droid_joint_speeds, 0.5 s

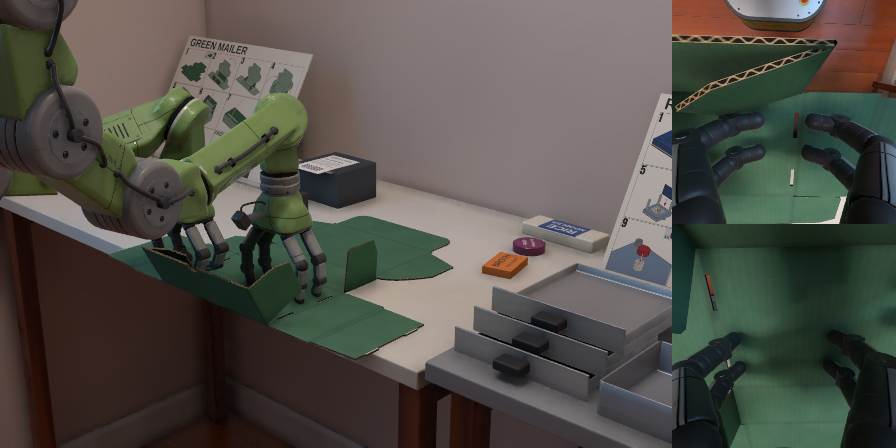R joints -12 6 31 64 135 127 56, 526 -102 797, 1 0 -100, -3 100 0, 90, tips 18 -53 147, 18 53 147, -18 52 147, -18 -53 147. L joints -21 -3 32 75 132 132 64, 463 53 792, 0 0 -100, -2 100 0, 37, tips 18 27 131, 18 -26 131, -18 -26 130, -18 26 130. Torso joints 713. Base. Camera -405 -1137 1373, 67 66 -33, 70 -71 -1

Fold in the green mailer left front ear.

[0.00, 0.00, 0.00, 0.00, 0.00, 0.00, 0.00, 0.41, 0.000, 0.000, 0.000, 0.000, 0.000, 0.000, 0.000, 0.000, 0.000, 0.000, 0.000, 0.000, -0.03, -0.04, 0.01, 0.04, -0.01, 0.01, 0.02, 0.70, 0.000, 0.000, 0.000, 0.000, 0.000, 0.000, 0.000, 0.000, 0.000, 0.000, 0.000, 0.000, 0.000, 0.000, 0.000, 0.000]
